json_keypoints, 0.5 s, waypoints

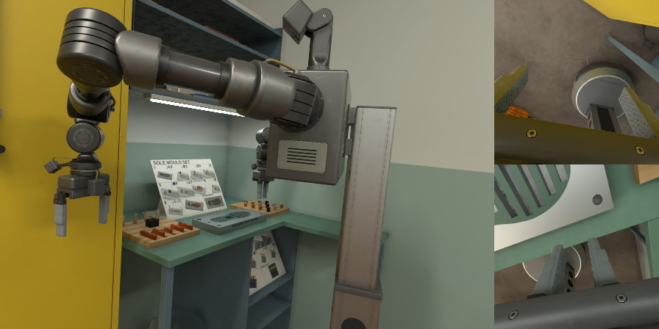R 325 -494 134, 0 0 -100, -41 -91 0, 28. L 519 362 170, 0 0 -100, 0 -100 0, 110. Base. Camera -79 934 409, 32 -94 -9, -94 -33 8
{"right": {"points": [325.3, -494.7, 254.1, 334.5, -472.4, 134.1, 315.0, -516.5, 134.1]}, "left": {"points": [519.0, 362.1, 290.0, 519.1, 296.9, 170.1, 519.0, 426.9, 169.9]}, "base": [0.0, 0.0, 0.000]}

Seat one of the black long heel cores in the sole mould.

{"right": {"points": [328.1, -567.9, 253.9, 349.4, -555.7, 134.0, 307.9, -580.1, 133.8]}, "left": {"points": [519.0, 362.4, 290.0, 519.2, 297.2, 170.1, 519.2, 427.2, 169.9]}}
